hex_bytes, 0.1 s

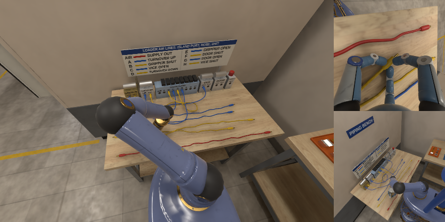R -123 704 309, -48 83 -27, -78 -26 57, 15, tips 0 -15 132, 14 8 131, -12 9 131. Base. Head -12 52. Camera 710, 0 79 62, 100 0 0

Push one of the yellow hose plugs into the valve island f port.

8368217A27BE881805FFF800800800800800800800800800800800800800800
